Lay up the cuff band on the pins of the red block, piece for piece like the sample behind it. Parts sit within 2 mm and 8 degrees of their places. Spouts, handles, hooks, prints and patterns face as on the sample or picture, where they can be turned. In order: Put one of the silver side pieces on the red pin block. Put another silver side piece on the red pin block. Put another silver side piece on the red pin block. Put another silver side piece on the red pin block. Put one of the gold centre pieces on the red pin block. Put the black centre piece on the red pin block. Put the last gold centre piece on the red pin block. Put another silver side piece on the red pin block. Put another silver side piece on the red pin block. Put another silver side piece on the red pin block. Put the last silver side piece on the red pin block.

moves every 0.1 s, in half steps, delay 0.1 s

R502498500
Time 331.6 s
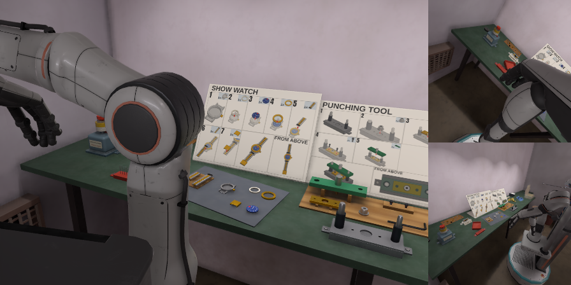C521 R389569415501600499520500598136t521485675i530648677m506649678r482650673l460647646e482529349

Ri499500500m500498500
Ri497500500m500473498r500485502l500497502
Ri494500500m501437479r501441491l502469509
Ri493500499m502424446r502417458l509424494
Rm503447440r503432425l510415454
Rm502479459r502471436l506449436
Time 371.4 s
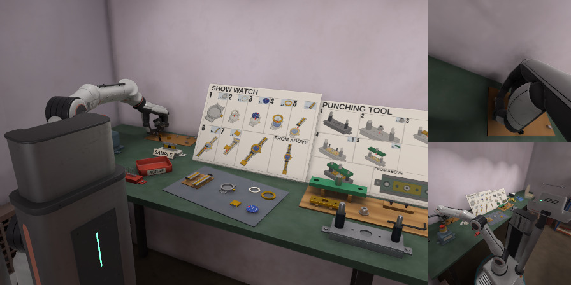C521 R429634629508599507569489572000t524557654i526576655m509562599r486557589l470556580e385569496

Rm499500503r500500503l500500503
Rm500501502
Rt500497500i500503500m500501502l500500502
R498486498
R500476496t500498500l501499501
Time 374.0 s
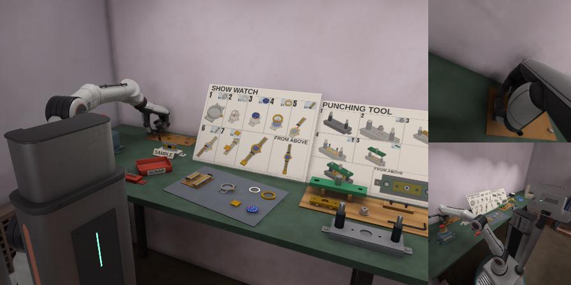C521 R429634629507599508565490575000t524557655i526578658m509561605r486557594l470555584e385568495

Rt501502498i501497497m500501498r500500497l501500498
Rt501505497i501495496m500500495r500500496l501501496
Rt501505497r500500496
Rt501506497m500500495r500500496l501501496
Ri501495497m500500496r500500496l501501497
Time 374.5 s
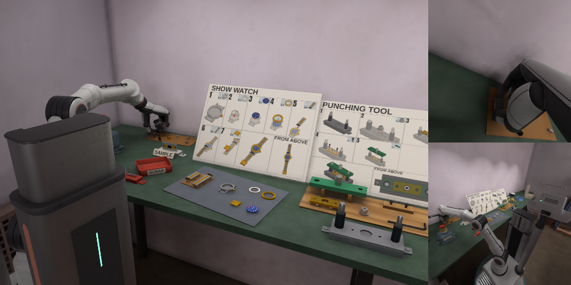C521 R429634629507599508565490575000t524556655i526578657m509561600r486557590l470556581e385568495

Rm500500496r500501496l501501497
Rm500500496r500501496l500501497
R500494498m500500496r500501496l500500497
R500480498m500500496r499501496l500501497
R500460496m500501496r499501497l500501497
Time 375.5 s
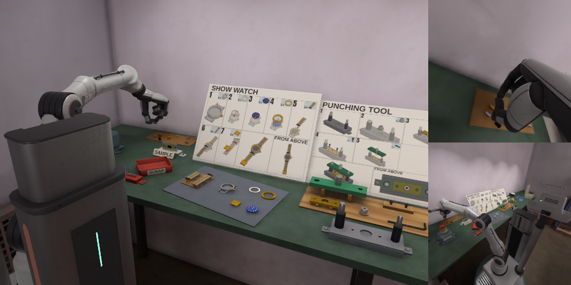C521 R431617619507599508564489576000t525556655i527578656m509564589r486560580l469559572e384563487

R512486393496496502500
R508496389494496502500
R505498385494496502500
R502500390496496502500
R502500390494496502500
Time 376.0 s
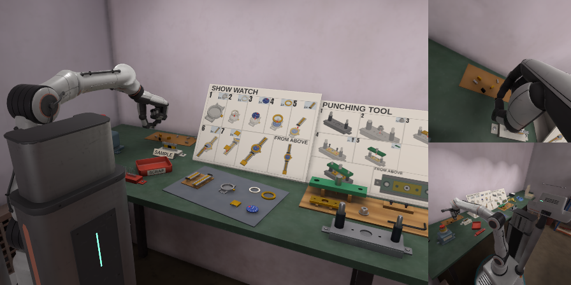C521 R433614590505600507562492578000t525556655i527578656m509564589r486560580l469559572e380553461

R498500388494496502500
R494500388494496502500
R492500390494496502500
R490500388492494502500
R486500389
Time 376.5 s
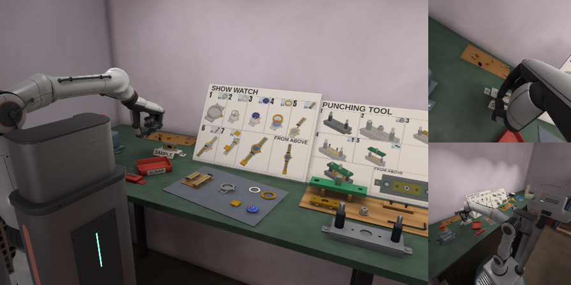C521 R431614560503600505559494581000t525556655i527578656m509564589r486560580l469559572e371551436

R482500393494496502500
R480500389494496502500
R478502391494496504500
R476508397
R474514401494498502500
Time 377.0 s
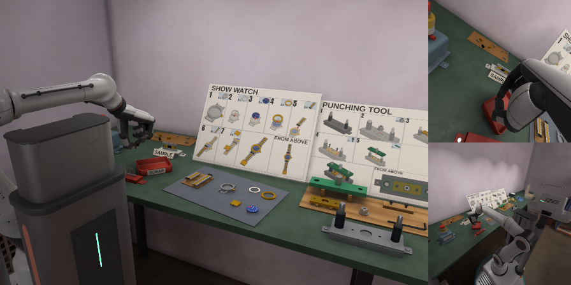C521 R426615531501600503556497583000t525556655i527578656m509564589r486560580l469559572e355558415

R477518417
R480524435
R485526455494500502500
R493522474
R497514488
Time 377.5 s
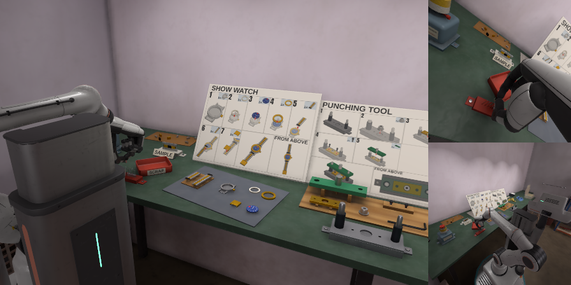C521 R420620513500600501555499584000t525556655i527578656m509564589r486560580l469559572e340568403

hold
hold
hold
hold
hold
R500500504
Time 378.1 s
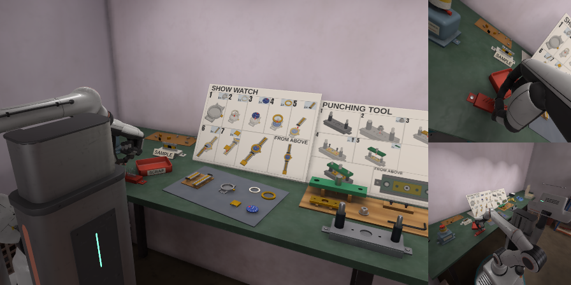C521 R420621512500600500555500584000t525556655i527578656m509564589r486560580l469559572e339569403

hold
hold
hold
R500502502498498500500
R502504502
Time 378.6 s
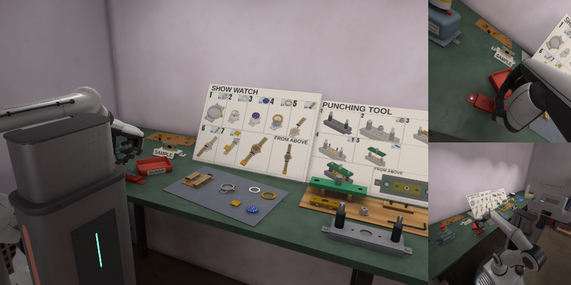C521 R420621512500600500555500584000t525556655i527578656m509564589r486560580l469559572e340568403

R504506504496498502500
R504508502
R504508502
R502510502
R500512502
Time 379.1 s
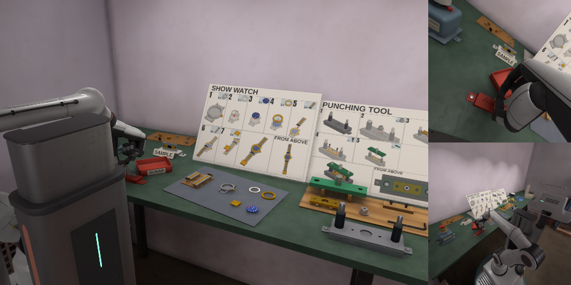C521 R421623512499600498554503584000t525556655i527578656m509564589r486560580l469559572e341567405

R500512502t501507496i500496498r499501499
R500512502
R500512502
R500514500
R500512500
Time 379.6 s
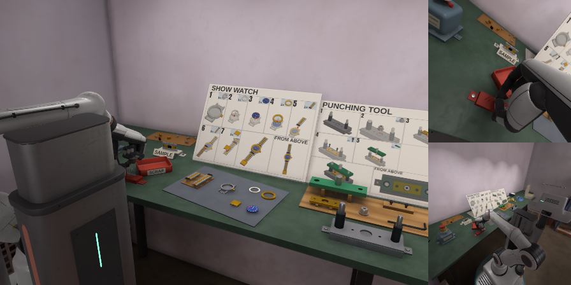C521 R421626512499600498554503584000t524556654i526578656m509564589r485561579l469560572e341567405

R500512502
R500512502
R500512502
R500512502
R500512502
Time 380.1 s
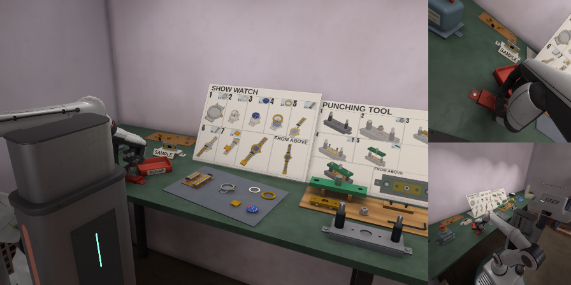C521 R421630512499600498554502584000t524556654i526578656m509564589r485561579l469560572e341567405

R500512502t501506497i501497499
Rt500502499i500499500
R500500502t500499500i500501500
Rt500498500
Rt500498500i500503500
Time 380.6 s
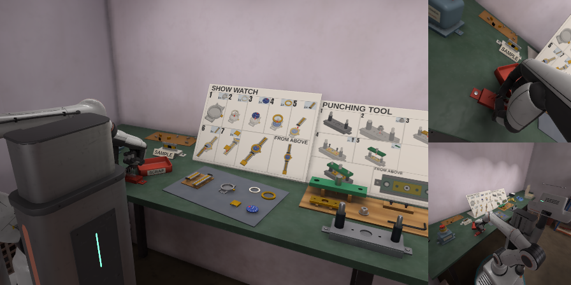C521 R421631512499600498554502584000t524555654i526578656m509564589r485561579l469560572e341567405

Rt500497500i499503500
R500500500t500497500i499504500
Rt500497500m500499506r500498505l501498504
R500498500m500499508l500498504
R500484500m500500508r501496506l500497508
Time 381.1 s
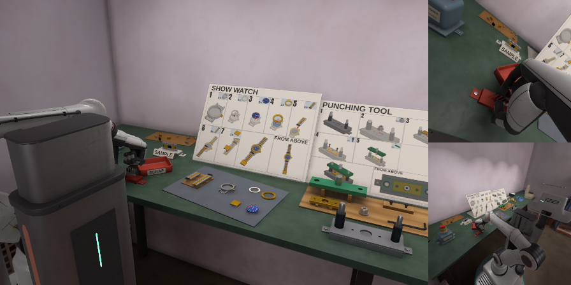C521 R421631512499600498554502584001t524551654i526583656m509563591r485560581l469559573e341567405

R500466502m500501506r501499507l500499505
R501444510m500501505r500499506l501500504
R503426522m500500503r499501505l501500502
R513436553m500500503r500500503l501500502
R523462583500502500500m500500503r500500503l500500502
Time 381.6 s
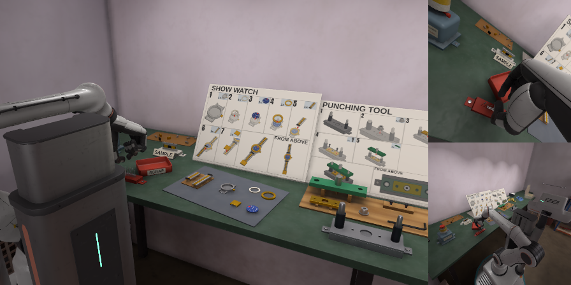C521 R422618516499600498554502584002t524550654i525583657m509563601r486557591l469556582e343566406

R528484601500506500500l500500502
R532494602502506500500m500499502l501499502
R538498606502508500500
R540500604504508500500m500499502
R544502600504508498500
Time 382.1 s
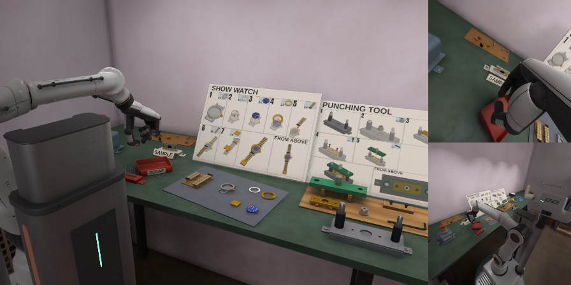C521 R431614542498600497558504581001t524550654i525583657m509562605r486557594l470556584e362554423

R548502597504510498500
R552500597504512498500
R556500595504512498500
R559502591504510498500
R563502590504510498500
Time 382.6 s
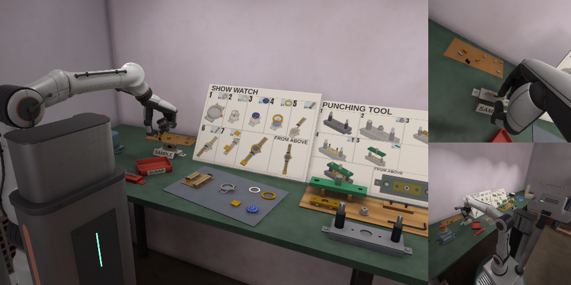C521 R445614568499600498566503575001t524550654i525583657m509562606r486557594l470556584e376551448

R565508584504510498500
R567516582504508498500
R566530574504508498500
R562542565504506498500
R547550547504504498500
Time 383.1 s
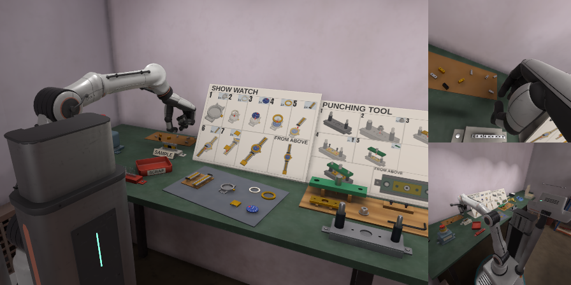C521 R462619590499600498571502570001t524550654i525583657m509562606r486557594l470556584e390558472

R534552532504504496500
R521546519
R510532507
R504518502
hold
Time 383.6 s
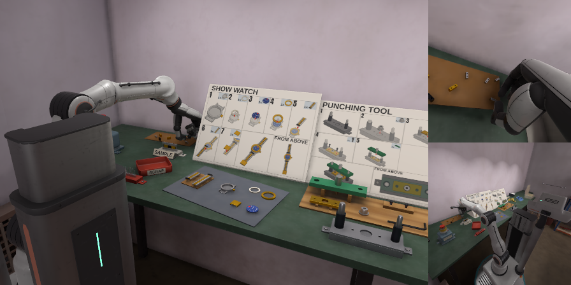C521 R469630597500600499573501569001t524550654i525583657m509562606r486557594l470556584e396563481

hold
hold
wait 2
R498498498
R496498498
hold
